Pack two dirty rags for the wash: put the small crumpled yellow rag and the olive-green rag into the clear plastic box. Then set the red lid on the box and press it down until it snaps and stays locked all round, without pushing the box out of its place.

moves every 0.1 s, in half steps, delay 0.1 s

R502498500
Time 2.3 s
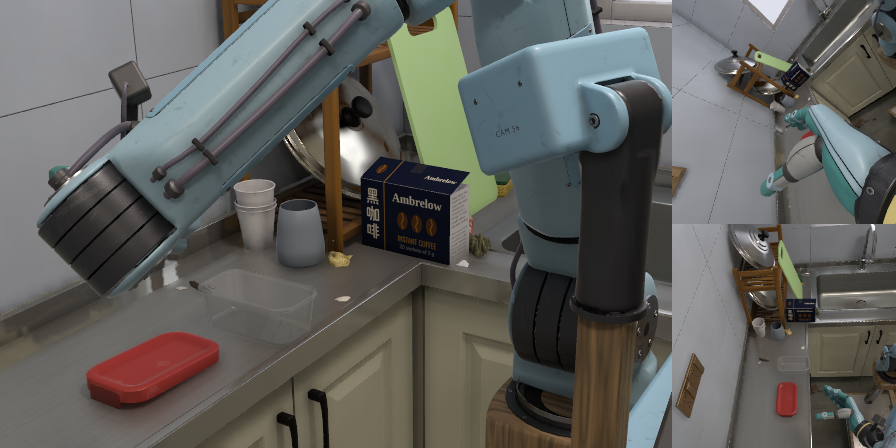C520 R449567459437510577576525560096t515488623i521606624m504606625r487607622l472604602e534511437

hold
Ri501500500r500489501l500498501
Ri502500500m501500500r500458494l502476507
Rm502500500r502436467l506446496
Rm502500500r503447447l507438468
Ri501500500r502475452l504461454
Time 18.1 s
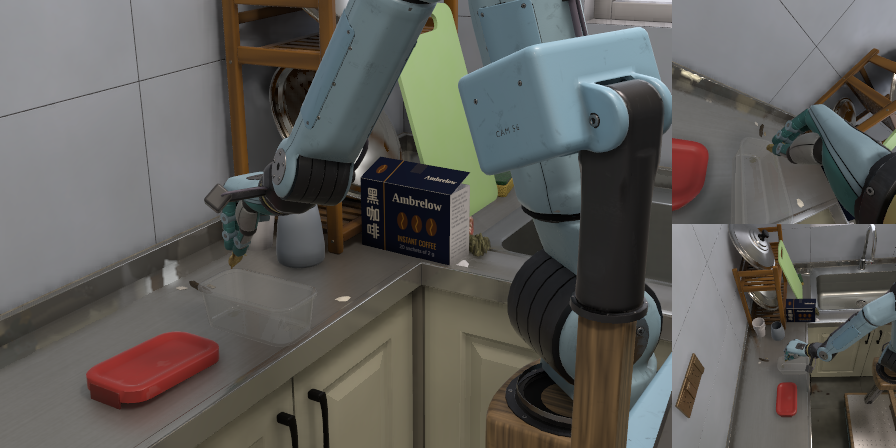C520 R466617544480592534452460578000t518542625i525554626m508549627r490543556l478542550e536506467

R508506511495450497500t499519493i496489496
R508508511495448497500t499523491i496487495m497489494l500500501
R508512511497448496500t500527489i496485494m496487493
R506516509497448496500t500530486i495484493m496486491
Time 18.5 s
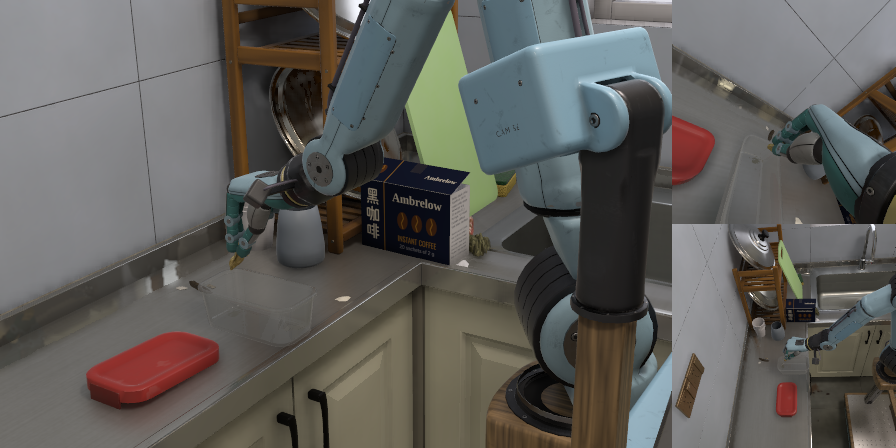C520 R466618546473593526432462563000t518542626i525553627m509549627r490543556l478542551e540505473

R506526509495448497500t500528487
R505546507495454497500t499525489i495486494m497488492l501500500
R507574503495466497500t501526489i497485494m498487493
R504592499t501524490i498485494m499488494
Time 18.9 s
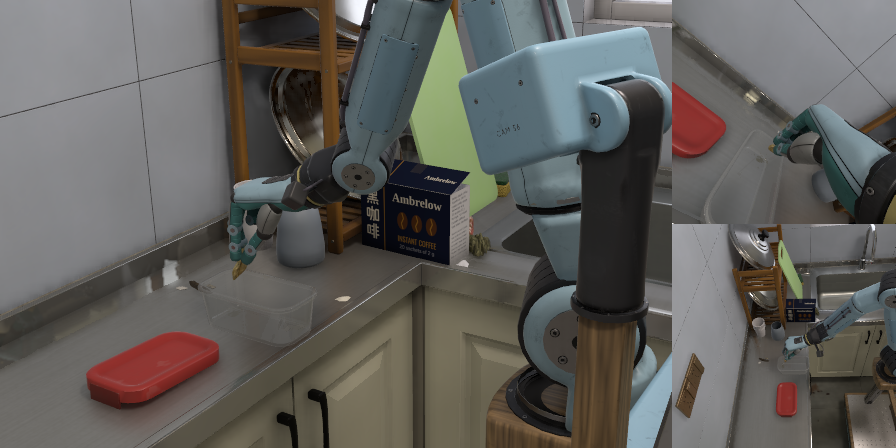C520 R467623547469594517417465544000t516543625i523554627m504548625r490543556l478542551e535507480

R502592498498490498500t500519493i498488496m501493497
R502572500500496500500m500493496e413544537
R502542500e444528519
hold
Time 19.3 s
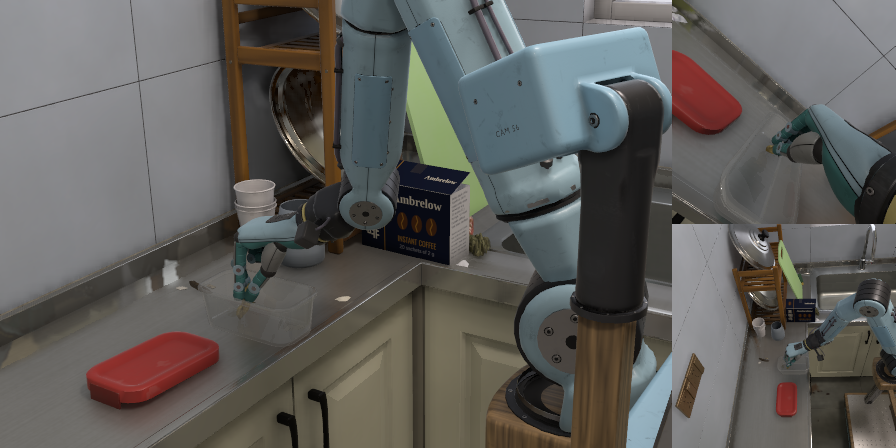C520 R467637547469594514414466539000t518543625i526553627m506547625r490543556l478542551e520513488

Rt499521492i495487495m499492495
R502500498
hold
Rt498509496i499503500m499505500
Rt497495498i498507501m498507500
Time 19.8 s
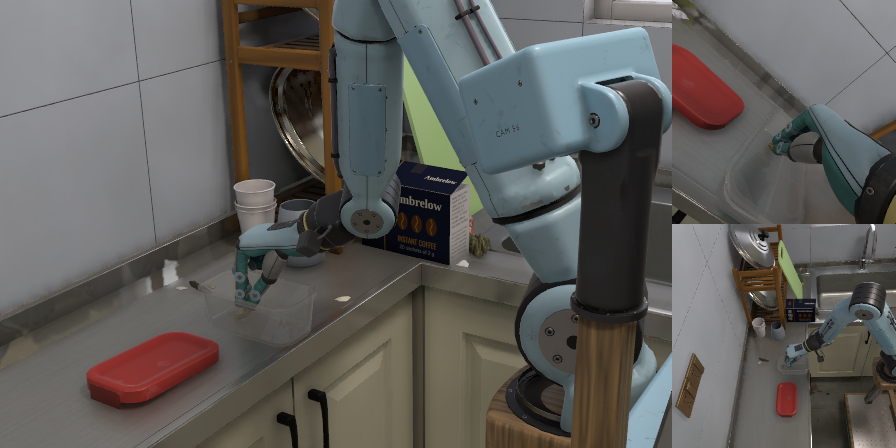C520 R467638547469594514414466539000t518543625i525554627m506547625r490543556l478542551e516515489

Rt497495498i498507501m498507500
Rt497492499i498507501m499507500
Rt496486501i497507500m500508500
Ri498507500
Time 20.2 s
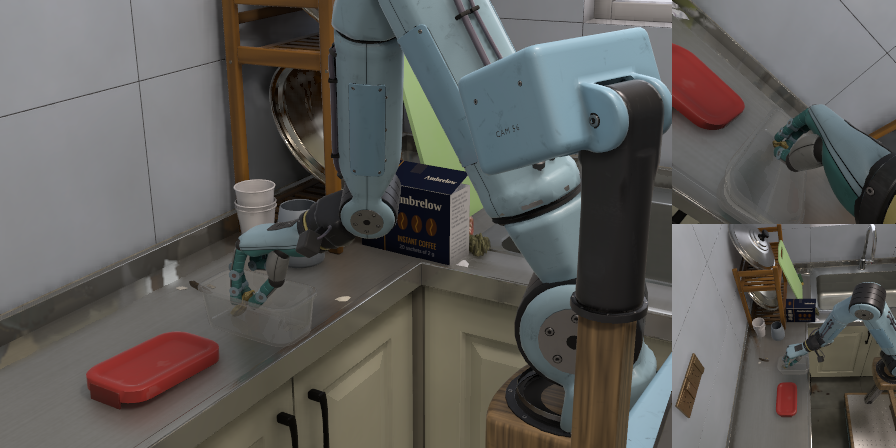C520 R467638547469594514414466539003t515540623i523562628m504554625r490543556l478542551e516515489

Ri498507500
Ri500507500
Ri500507499
Ri500507499
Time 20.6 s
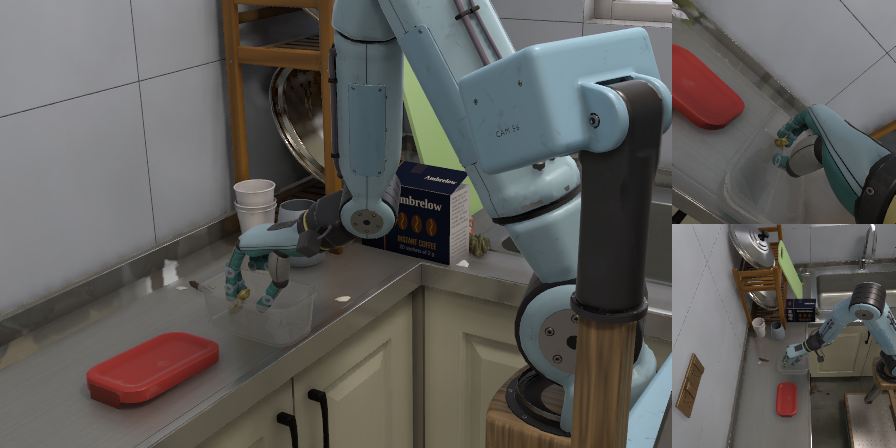C520 R467638547469594514414466539022t512529624i521571628m504560625r490543556l478542551e516515489

Ri500507499
Ri500504499
Ri500501499
Ri500498499
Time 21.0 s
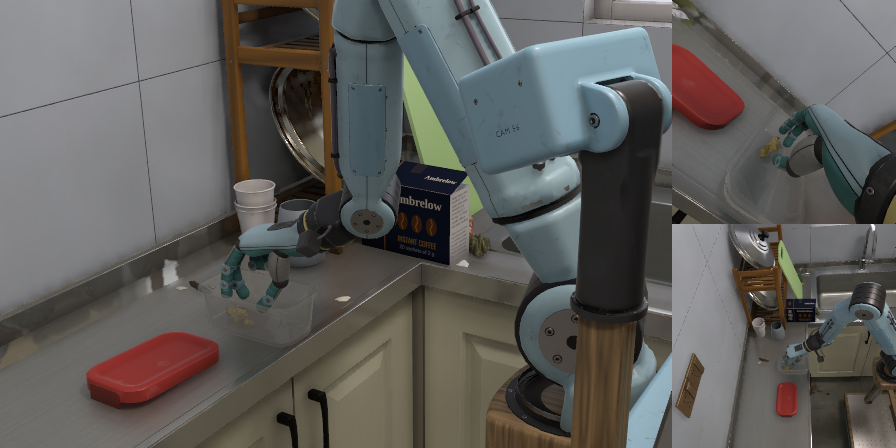C520 R467638547469594514414466539026t512528625i521578626m504560625r490543556l478542551e516515489

hold
R500482500
R500456500
R504420501
R513390504498502500500
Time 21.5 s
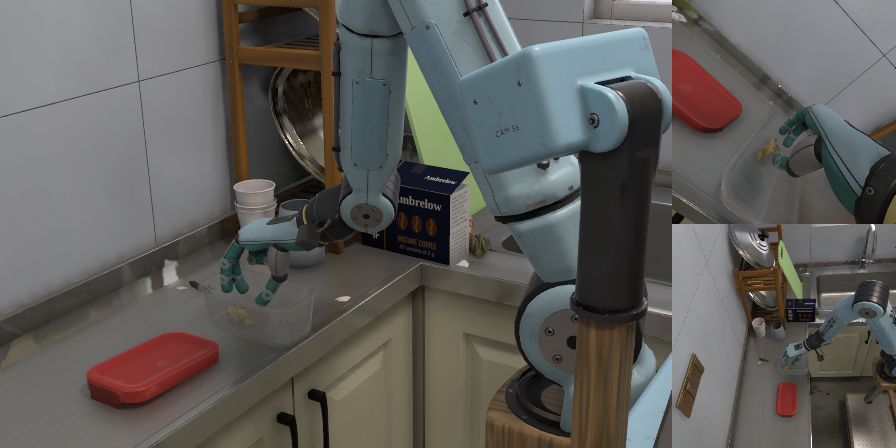C520 R467635547469594514414466539025t512528625i521576626m504560625r490543556l478542551e518514488

R535380517494510503500
R564392534491520508500
R595418549486530510500
R616442562484536513500
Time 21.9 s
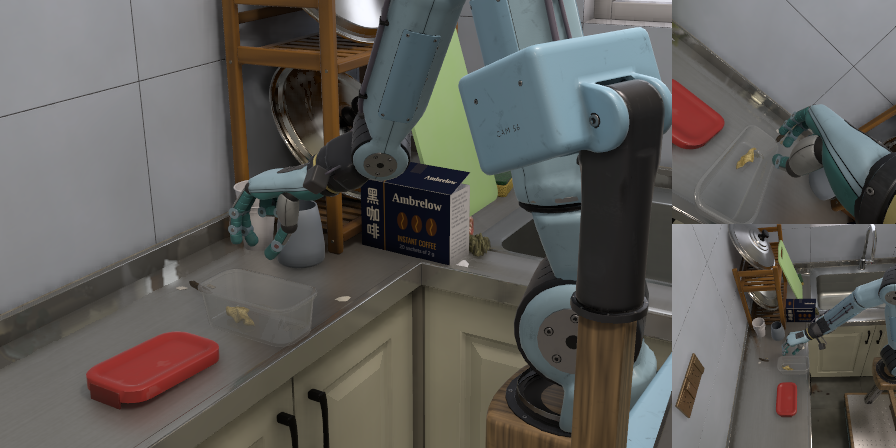C520 R473618550468594513418465545025t512528625i521576626m504560625r490543556l478542551e539506481

R624458567480540513500
R629466568480540513500
R629468570480540513500
R631470570480540513500
